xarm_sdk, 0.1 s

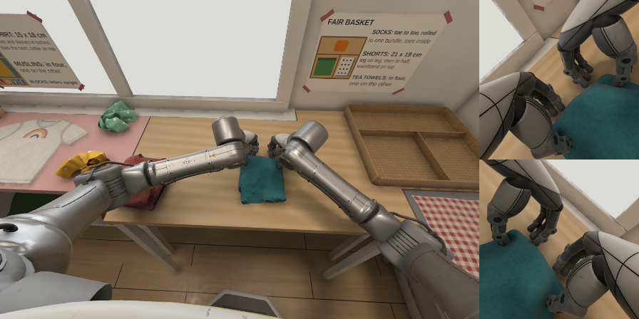R 637 -49 867, -8 6 -100, 92 40 -5, 41, tips 14 22 134, 25 79 135, 7 79 135, -11 80 131. L 635 51 866, -8 -7 -99, -96 29 5, 42, tips 14 -22 134, 25 -80 135, 7 -80 135, -12 -80 131. Base. Head 9 52. Camera 131 11 1494, 61 9 -79, 15 -99 0
right.set_servo_cartesian([637.2, -48.7, 867.4, -177.0, -4.9, 113.3])
right.set_gripper_position(336)
right.move_thumb(13.9, 22.2, 134.1)
right.move_index(24.9, 79.3, 135.4)
right.move_middle(6.6, 79.5, 135.1)
right.move_ring(-11.4, 80.1, 131.4)
left.set_servo_cartesian([634.7, 50.8, 866.0, 176.9, -5.0, -106.4])
left.set_gripper_position(341)
left.move_thumb(13.9, -21.9, 133.7)
left.move_index(24.7, -79.6, 134.9)
left.move_middle(6.5, -79.7, 135.0)
left.move_ring(-11.6, -80.1, 131.2)
base.move(0.0, 0.0, 0.0)
head.move(8.6, 51.6)

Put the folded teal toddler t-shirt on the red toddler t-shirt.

right.set_servo_cartesian([637.2, -48.7, 860.4, -177.1, -4.9, 113.3])
right.set_gripper_position(334)
right.move_thumb(14.1, 22.9, 134.1)
right.move_index(24.9, 78.6, 135.4)
right.move_middle(6.5, 78.7, 135.1)
right.move_ring(-11.4, 80.0, 131.3)
left.set_servo_cartesian([635.8, 50.9, 860.1, 177.0, -5.0, -106.3])
left.set_gripper_position(340)
left.move_thumb(14.1, -22.2, 133.7)
left.move_index(24.6, -79.3, 134.9)
left.move_middle(6.5, -79.8, 134.9)
base.move(-0.2, 0.0, 0.0)
